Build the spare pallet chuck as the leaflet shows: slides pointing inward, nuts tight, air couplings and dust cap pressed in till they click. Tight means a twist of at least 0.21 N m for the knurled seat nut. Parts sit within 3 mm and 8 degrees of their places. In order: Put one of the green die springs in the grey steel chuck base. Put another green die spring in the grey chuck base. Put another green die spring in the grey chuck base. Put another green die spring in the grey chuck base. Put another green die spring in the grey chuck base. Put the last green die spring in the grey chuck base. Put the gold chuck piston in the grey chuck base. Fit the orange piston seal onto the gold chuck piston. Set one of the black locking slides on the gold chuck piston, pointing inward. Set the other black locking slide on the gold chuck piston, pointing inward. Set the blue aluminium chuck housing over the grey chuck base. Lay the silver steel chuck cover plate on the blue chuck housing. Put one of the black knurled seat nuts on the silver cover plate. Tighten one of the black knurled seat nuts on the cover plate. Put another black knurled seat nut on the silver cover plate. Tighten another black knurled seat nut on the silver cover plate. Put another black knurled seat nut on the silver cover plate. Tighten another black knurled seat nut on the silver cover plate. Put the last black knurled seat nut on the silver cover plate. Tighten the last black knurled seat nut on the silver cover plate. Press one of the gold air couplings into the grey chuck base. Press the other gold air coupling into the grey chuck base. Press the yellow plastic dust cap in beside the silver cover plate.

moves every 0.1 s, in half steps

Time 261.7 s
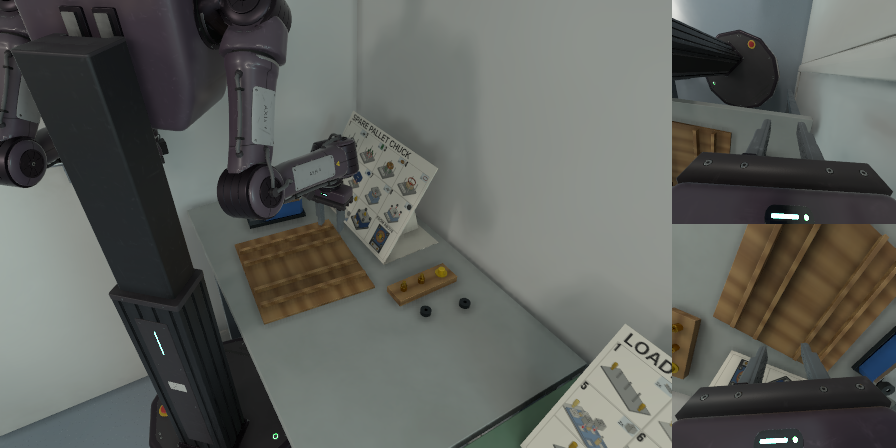C538 R493683482500600501413500550048e460605411 L370667517500600500448500585037e344601434

R550500405498490501500
R555500408500490500500
R562500412500490500500
R568500418500486500500
R575500427500482500500
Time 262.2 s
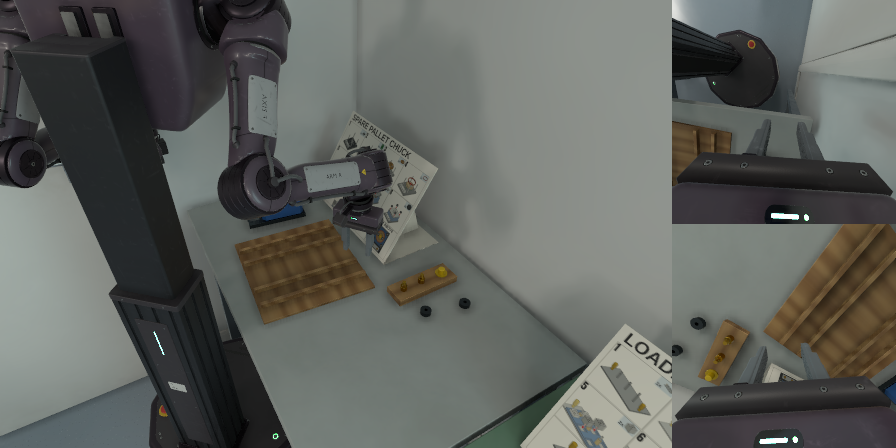C538 R508683460500600501409500540048e465596399 L370667517500600500448500585037e344601434

R581500434500476500500
R585500441499470498500
R581498448499466498500
R572498455498464501500
R565500459500462500500
